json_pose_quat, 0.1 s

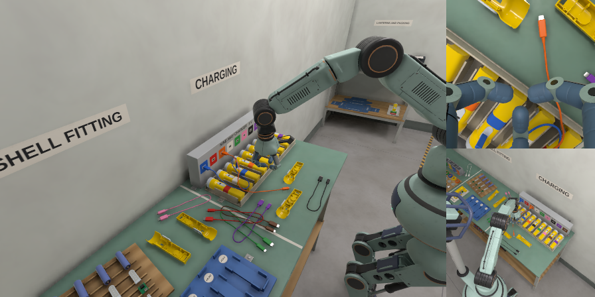R 507 208 108, -5 -18 -98, -10 98 -18, 18, tips 0 -17 133, 14 9 133, -15 9 132. Base. Camera 198 924 679, 51 -68 -53, -81 -58 -4
{"arm": {"position": [0.507, 0.208, 0.108], "rotation": [0.031, 0.049, -0.994, 0.091], "gripper": 0.018, "thumb": [0.000, -0.017, 0.133], "index": [0.014, 0.009, 0.133], "middle": [-0.015, 0.009, 0.132]}, "base": [0.000, 0.000, 0.000]}

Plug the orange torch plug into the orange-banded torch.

{"arm": {"position": [0.491, 0.206, 0.100], "rotation": [0.038, -0.091, -0.988, 0.119], "index": [0.015, 0.009, 0.133]}}
